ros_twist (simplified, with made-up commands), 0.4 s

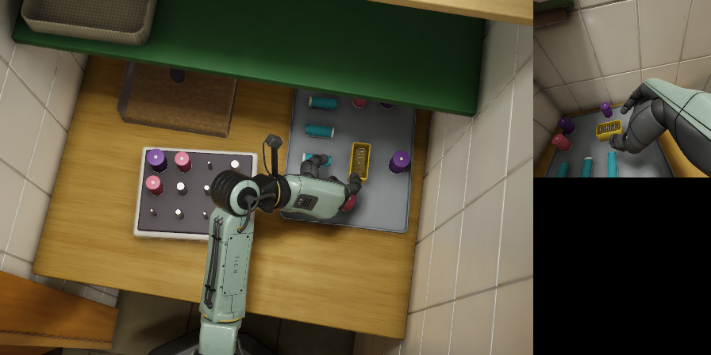R 640 83 982, 70 4 -71, 5 -100 -1, 32, tips 19 21 148, 20 91 150, 8 53 90, -13 48 79. Base. Camera 261 -8 2273, 21 15 -97, 57 -82 0

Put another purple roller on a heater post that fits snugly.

twist: {linear: {x: 0.157, y: -0.146, z: -0.058}, angular: {x: -0.01, y: 0.01, z: -0.66}}
gripper: {position: 0.031}
thumb: {thumb_x: 0.000, thumb_y: 0.000, thumb_z: 0.000}
index: {index_x: 0.000, index_y: 0.000, index_z: 0.000}
middle: {middle_x: 0.000, middle_y: 0.000, middle_z: 0.000}
ring: {ring_x: 0.000, ring_y: 0.000, ring_z: 0.000}
cmd_vel: {linear: {x: 0.000, y: 0.000}, angular: {z: 0.000}}
